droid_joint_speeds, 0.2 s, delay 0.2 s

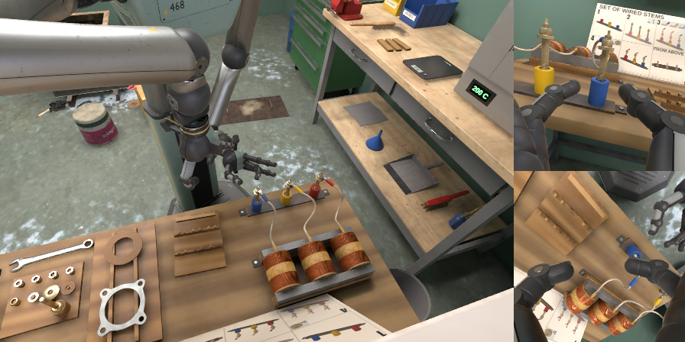R joints 97 41 -113 137 -72 -8 71, 329 -171 237, -4 1 -100, -38 92 2, 49, tips 0 -35 130, 23 100 131, 0 32 132, -23 102 129. L joints -17 1 -61 53 68 49 131, 312 -11 62, 94 -28 19, -30 -95 10, 40, tips 0 30 145, 23 -99 132, 0 -28 147, -23 -102 129. Torso joints 895. Base. Camera 728 -372 762, -46 44 -77, 67 74 3

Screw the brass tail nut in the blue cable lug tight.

[0.04, 0.10, 0.00, 0.06, -0.03, 0.03, -0.04, 0.60, 0.000, 0.000, 0.000, 0.000, 0.000, 0.000, 0.000, 0.000, 0.000, 0.000, 0.000, 0.000, -0.01, -0.01, 0.02, -0.02, 0.00, 0.02, 0.01, 0.69, 0.000, 0.000, 0.000, 0.000, 0.000, 0.000, 0.000, 0.000, 0.000, 0.000, 0.000, 0.000, 0.000, 0.000, 0.000, 0.00]
